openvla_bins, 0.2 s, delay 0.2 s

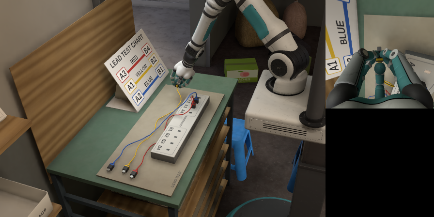R 79 -128 1924, -28 59 76, 26 81 -53, 18, tips 0 -15 147, 13 -5 147, 11 11 150, 13 -17 93, -16 -6 150. Base. Camera 1122, -8 -81 -58

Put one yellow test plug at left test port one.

134 134 115 100 120 133 5 128 128 128 128 128 128 128 128 128 128 128 128 128 128 128 128 128 128
